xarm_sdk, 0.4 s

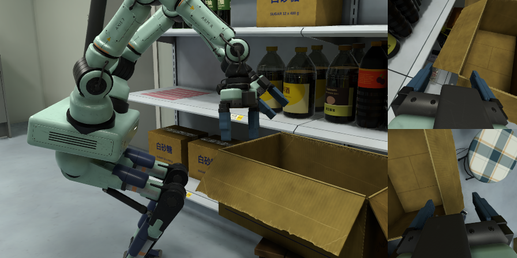R 363 -354 659, 2 -23 -97, -76 -64 13, 94. L 517 -35 665, 69 -27 -67, -55 -80 -24, 94. Camera 280 -1412 949, -4 97 -25, 100 3 -2
right.set_servo_cartesian([363.0, -354.2, 658.6, 172.1, -10.7, -48.3])
right.set_gripper_position(850)
left.set_servo_cartesian([516.5, -35.4, 664.6, -160.4, -44.4, -48.4])
left.set_gripper_position(850)

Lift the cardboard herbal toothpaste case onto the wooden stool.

right.set_servo_cartesian([325.7, -339.5, 690.5, 172.0, -10.5, -48.3])
left.set_servo_cartesian([475.6, -21.8, 696.5, -160.5, -44.2, -48.3])
